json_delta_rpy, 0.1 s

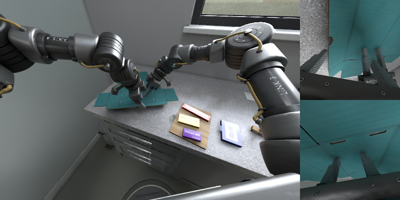R 625 -52 18, 2 56 -83, -100 3 -1, 50. L 525 -27 68, 32 -30 -90, 94 -3 34, 105. Base. Head -8 44. Camera 127 -12 425, 71 -10 -69, -14 -99 0

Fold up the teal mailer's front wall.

{"left": {"position": {"x": 6.0, "y": 0.5, "z": 1.5}, "rotation": {"roll": 0.2, "pitch": 2.4, "yaw": 0.4}, "grip": 0.94}}
